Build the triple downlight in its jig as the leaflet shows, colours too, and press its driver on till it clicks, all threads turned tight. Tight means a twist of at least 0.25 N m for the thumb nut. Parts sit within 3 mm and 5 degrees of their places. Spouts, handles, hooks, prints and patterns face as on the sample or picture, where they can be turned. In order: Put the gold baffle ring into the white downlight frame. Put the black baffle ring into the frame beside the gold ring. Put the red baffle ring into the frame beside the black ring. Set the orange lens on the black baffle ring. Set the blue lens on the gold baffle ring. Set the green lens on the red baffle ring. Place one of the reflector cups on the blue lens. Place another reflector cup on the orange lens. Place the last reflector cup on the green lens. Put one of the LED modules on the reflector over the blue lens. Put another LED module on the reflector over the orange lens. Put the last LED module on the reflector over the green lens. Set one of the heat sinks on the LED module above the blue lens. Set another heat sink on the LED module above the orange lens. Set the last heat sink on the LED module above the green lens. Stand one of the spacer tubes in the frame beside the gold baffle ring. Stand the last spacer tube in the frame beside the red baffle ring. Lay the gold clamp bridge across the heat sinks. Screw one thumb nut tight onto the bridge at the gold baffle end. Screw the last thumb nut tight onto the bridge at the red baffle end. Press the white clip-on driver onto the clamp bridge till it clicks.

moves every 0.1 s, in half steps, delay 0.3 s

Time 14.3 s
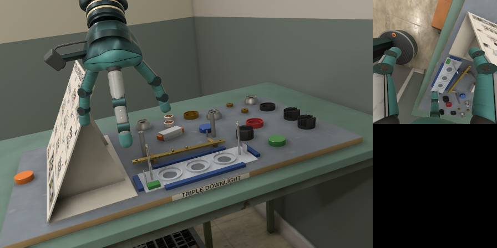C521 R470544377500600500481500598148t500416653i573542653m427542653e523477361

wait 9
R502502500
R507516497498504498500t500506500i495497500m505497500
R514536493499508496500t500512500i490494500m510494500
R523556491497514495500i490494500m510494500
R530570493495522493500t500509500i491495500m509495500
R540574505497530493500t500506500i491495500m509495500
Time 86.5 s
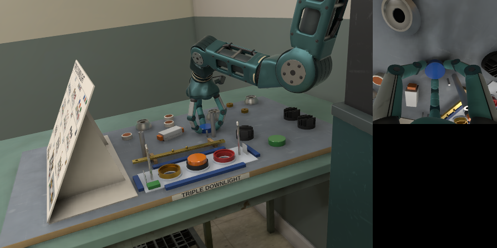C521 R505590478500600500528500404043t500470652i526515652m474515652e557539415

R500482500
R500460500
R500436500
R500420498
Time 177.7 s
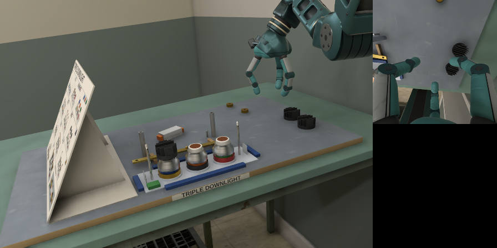C521 R558566475499600500599501489071t500456652i538522653m462522652e578523409

R539526532502536500500
R531528524502532500500
R523528516500526498500
R513524507500520498500
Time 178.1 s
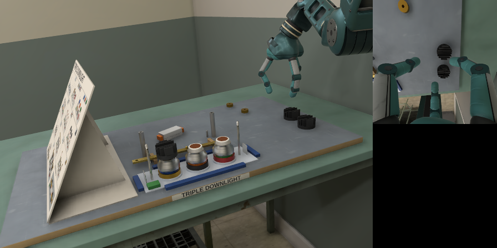C521 R568570482499600499593500463071t500456652i538522653m462522652e581522411

R505518503502514499500
R502512500502508500500
R500506500500504500500
hold
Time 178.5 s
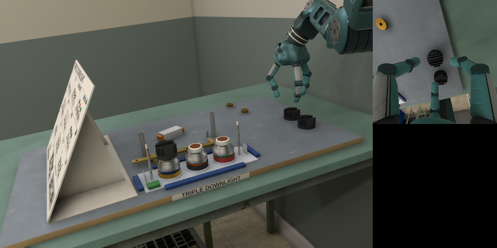C521 R572575485500600500585500447071t500456652i538522653m462522652e582522410

hold
hold
R500518502t500505500i495497499m504498500
R500536502500500498500
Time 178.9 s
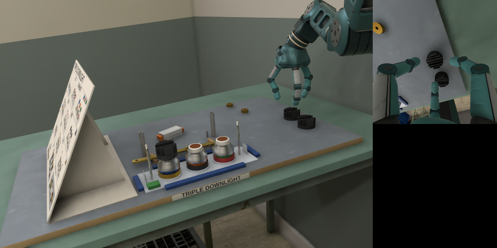C521 R572577485500600500583500444071t500456652i538522653m462522652e582523410

R500546502t500505500i495497500
R500544500t500505500i496498500m504498500
R500534500t500505500i496498500m504498500
R500520500t500505500i496498500m504498500
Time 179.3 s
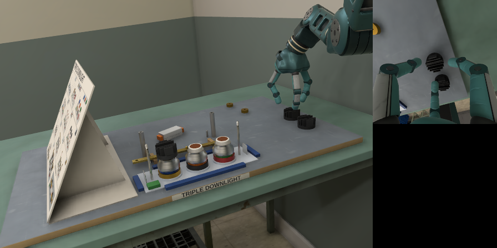C521 R572583486501600500583500444062t500461652i534519652m465520652e581522410

R500508500t500505500i496498500m504498500
Rt500505500i496498500m504498500
Rt500505500i496498500m504498500
Rt500505500i496498500m504498500
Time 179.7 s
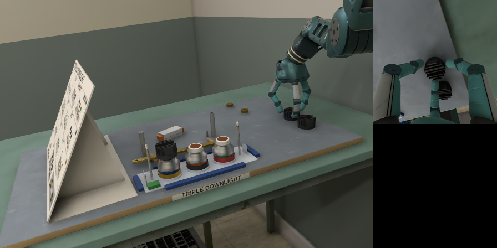C521 R572588486501600500583500445052t500466652i530517652m469518652e581522411

Rt500501500i496498500m504498500
Rt500503499i496498499m503498499
Rt500507497i491495497m509495497
Rt500512495i487492494m513492494
Rt500511496i486492494
hold
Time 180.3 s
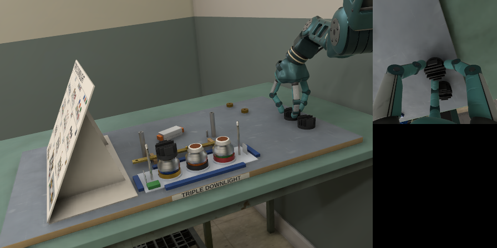C521 R572588486500600500583500445044t500470652i527515653m473516652e581522411

R500498500i487493495
R500482500
R499464498
R488446489500498500500
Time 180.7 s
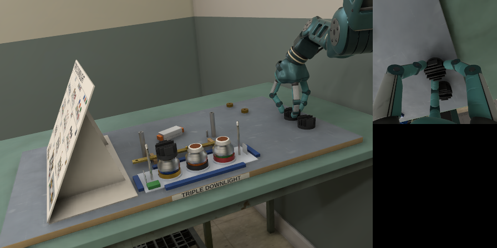C521 R572588486500600500583500445043t500471652i526515652m473515652e581522411

R476438480500496500500
R456436462500496500500
R439442448500496500500
R427454437498496500500
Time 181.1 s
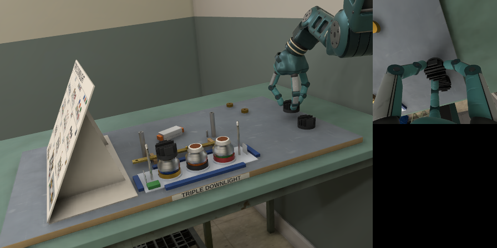C521 R570578484500600501584500446043t500471652i526515652m473515652e581524408

R423464434498496500500
R422472433500494502500
R422478433500494502500
R420484431
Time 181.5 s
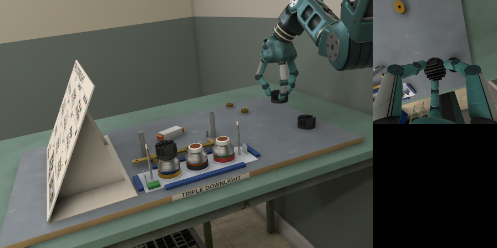C521 R555567472501600501585500448043t500471652i526515652m473515652e575528399

R420488431498496500500
R418490431498494500500
R418492431500494500500
R418492431500496502500
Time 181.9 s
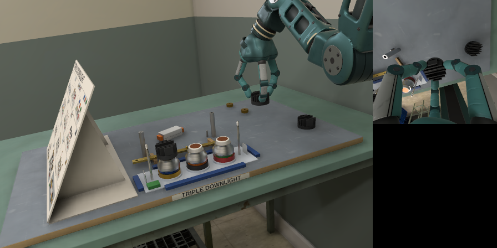C521 R539564457500600501587500451043t500471652i526515652m473515652e571532390

R420494431500496502500
R420496431500494502500
R420500431
R420502431498496500500
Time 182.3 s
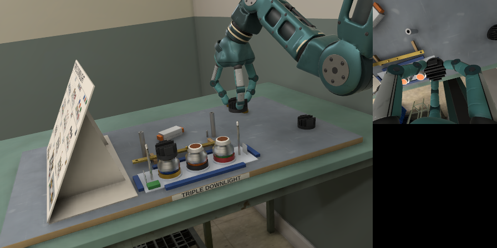C521 R522562443500600501589500454043t500471652i526515652m473515652e567533383

R422506433500494500500
R434514443
R447522454500496502500
R468528472
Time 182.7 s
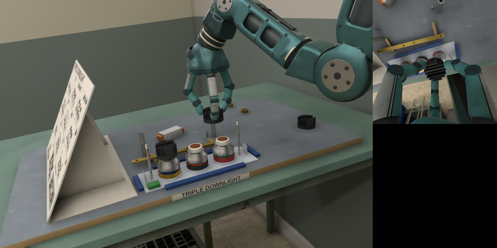C521 R505562428501600501591500458043t500471652i526515652m473515652e563533379

R483526486
R495520495
R498510500
R500504500
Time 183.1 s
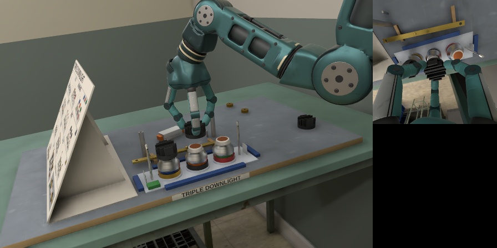C521 R497568421500600501591500459043t500471652i526515652m473515652e562533377

hold
hold
R500506500
R500512500502500499500
R500514500
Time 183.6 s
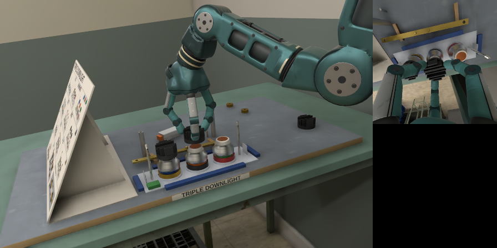C521 R497569421500600500591500459043t500471652i526515652m473515652e562533376

R500514500
R500514500
R500512500
R500510500
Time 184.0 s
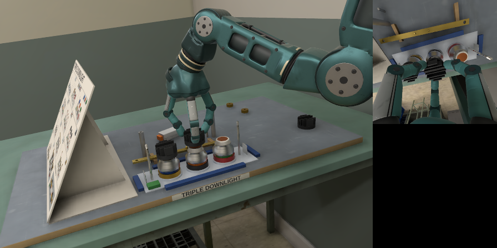C521 R497571421501600502591500459043t500471652i526515652m473515652e563534376

R500508500
hold
hold
hold
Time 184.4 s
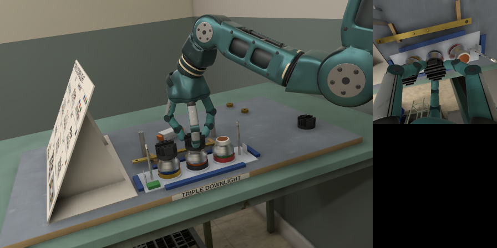C521 R497574421501600501591500459043t500471652i526515652m473515652e563534375

Rt500505498i493496497m506496498
R500502500t500501500i499500500m501500500
Rt500499500i501500500m499500500
Rt500498500i501501500m499501500
Rt500498500i502501500m498501500
R500498500t500497500i502501500m498501500
R500482500t500491500i508504500m493504500
R503464503t500488500i510506500m491505500
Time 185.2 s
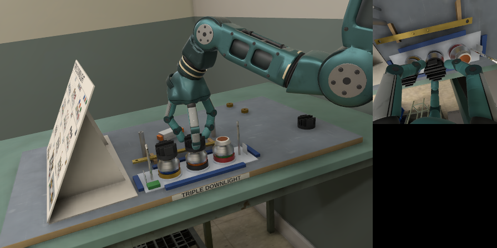C521 R497574421501600502591500459047t500469652i528516652m471517652e564534375

R518456511
R538458522
R565470537
R585482548
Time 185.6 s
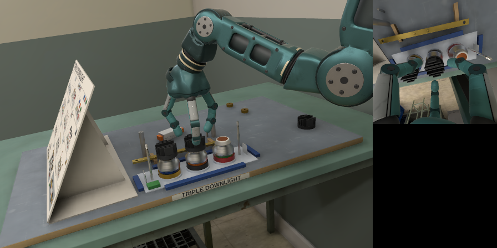C521 R498568422500600502591500459067t500458652i536521652m464521652e563534376

R596492554498500500500
R596496554
R596498554
R594498554
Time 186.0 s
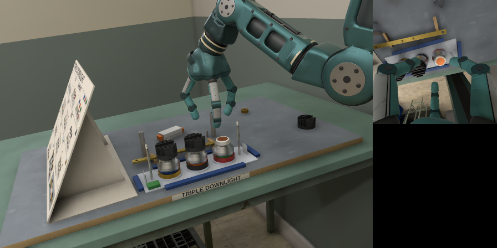C521 R514564431500600501591500459071t500456652i538522652m462522652e568534377

R596500554
R596500554
R596502554
R594502554
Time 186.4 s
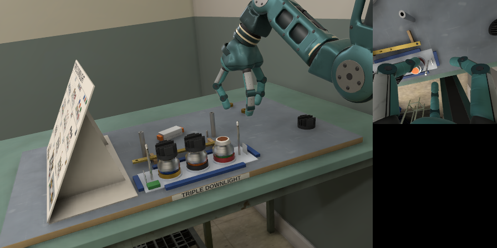C521 R534563442500600501591500459071t500456652i538522652m462522652e572534379

R594506554498500500500
R594510554
R592518553
R589526550
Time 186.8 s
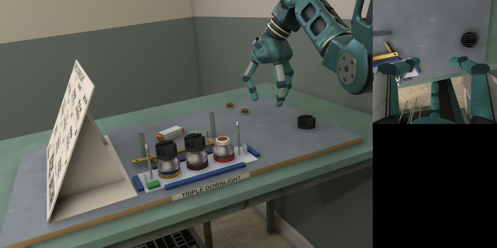C521 R554564454500600500591500459071t500456652i538522652m462522652e576533386

R574536541
R554540530
R531538518
R514530510
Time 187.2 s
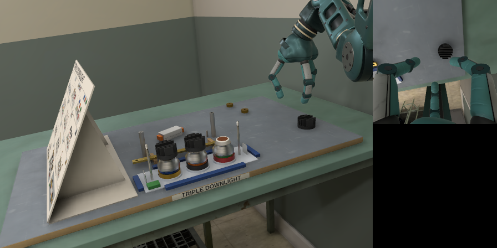C521 R572569464500600500591500459071t500456652i538522652m462522652e581530394

R505520503
R502510500
R500504500
hold
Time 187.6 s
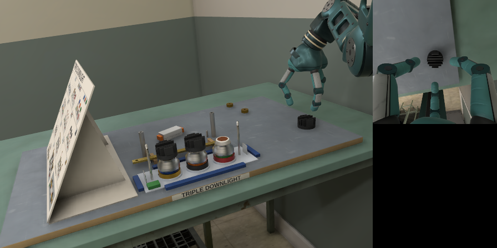C521 R577576467500600500591500459071t500456652i538522652m462522652e583530395

hold
R498518500500498500500t500502500i498499500m502499500
R498538501t500505500i496498500m504498500
R498548500
R500544500t500505500i496498500m504498500
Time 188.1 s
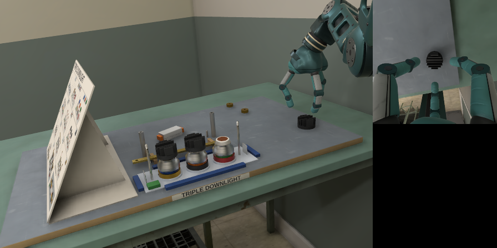C521 R577577467500600500591500459071t500456652i538522652m462522652e583530395

R500532500t500505500i496498500m504498500
R500520500t500505500i496498500
R500508500t500505500i496498500m504498500
Rt500505500i496498500m504498500
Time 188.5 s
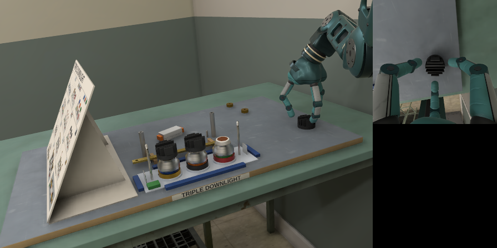C521 R577586467500600500592500460062t500462652i534520652m466520652e583530395

Rt500505500i496498500
Rt500504500i496498500m503498500
Rt500505500i496498500m503498500
Rt500505500i496498500m503498500
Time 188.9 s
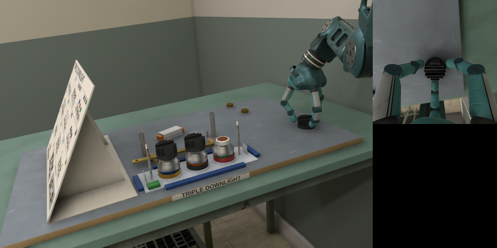C521 R577588467500600500592500460051t500468652i530517652m470517652e583530395

Rt500501500i499500500m500500501
Rt500504499i494496498m505497499
Rt500508497i488493496m511494496
Rt500511496i485492494m514492494
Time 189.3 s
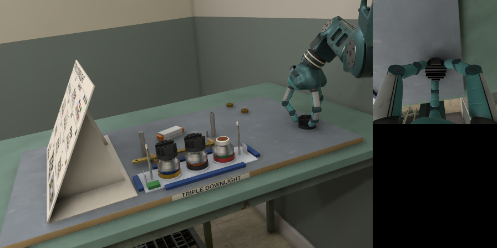C521 R577588467500600500592500460045t500472653i528516653m472516652e583530395

R500498500
R500482500
R498462500
R495438497500498500500
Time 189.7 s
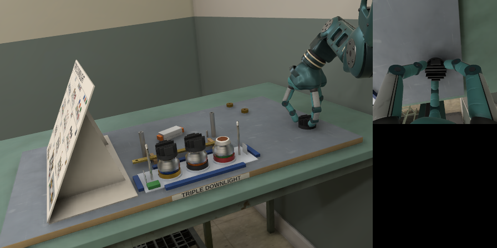C521 R577588467500600500592500460043t500473652i526515652m473516652e583530394

R487422493500496500500
R471412483500492500500
R455410473498490500500
R440416461498490500500
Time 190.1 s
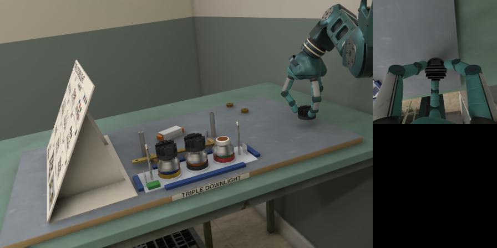C521 R575576466500600500592500461042t500473652i526515652m473516652e582530395

R427428455498492501500
R416446449498492501500
R411458443500492500500
R408468440500492500500
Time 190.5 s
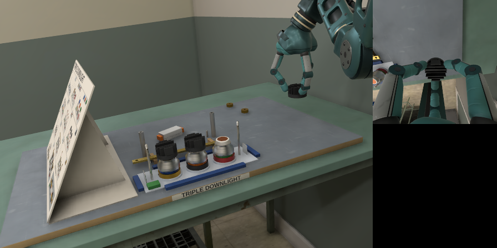C521 R564559459500600500595500467042t500473652i526515652m473516652e579530394

R405474442498492501500
R405482442498492501500
R405488442500492502500
R403494441500492502500
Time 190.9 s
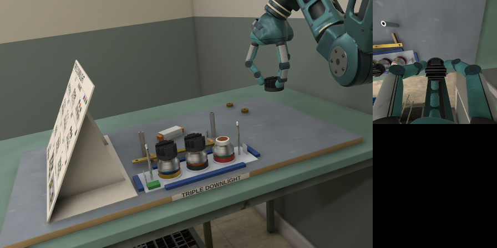C521 R544551447500600500596499473042t500473652i526515652m473516652e573532390

R405504442500492500500
R416530447500492500500
R430556456500490502500
R455570473500492502500
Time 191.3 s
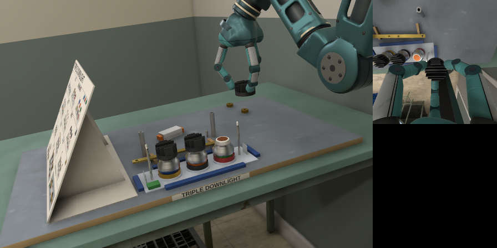C521 R524550434501600500598499479042t500473652i526515652m473516652e567532385

R477570486500494502500
R493558494
R499542498
R500524500
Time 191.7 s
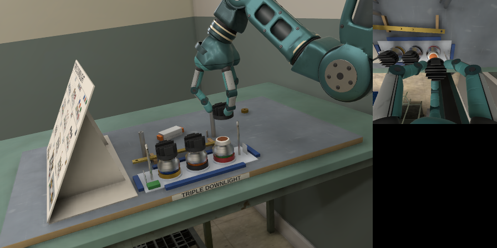C521 R514563428501600500599499484042t500473652i526515652m473516652e567534378

R500512500
hold
hold
hold
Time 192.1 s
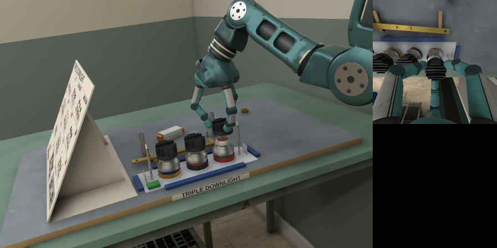C521 R513569427500600499599500485042t500473652i526515652m473516652e569534376

R500506502504502501500
R498512501506502501500
R498514501504502501500
R498514500i486493494m513494495
R500512500i486493494m513494495
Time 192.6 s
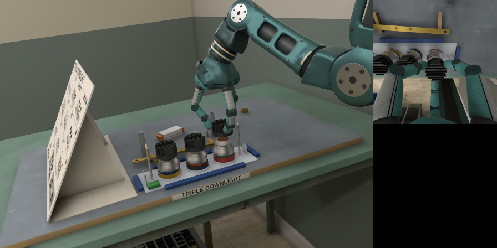C521 R513570428500600502599501484042t500473652i526515652m473516652e570535375

R500512500i486493494m513494495
R500510500i486493495m513494495
R500508500i486493495m513494495
Ri486493495m513494495
